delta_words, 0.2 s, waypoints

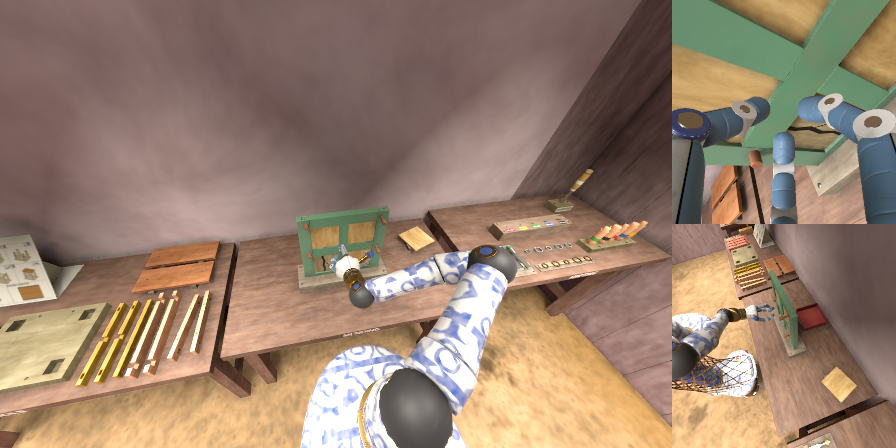R 19 681 557, -22 38 90, 8 93 -37, 25, tips 0 -21 146, 18 10 146, -18 10 147. Base. Head -10 43. Camera 938, 0 68 73, 100 0 0

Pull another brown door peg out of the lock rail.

R left 48 down 9 near 4 tipaway 4 ccw 1 tipleft 1 open 2t500499500i501501500m498501501 B500500500
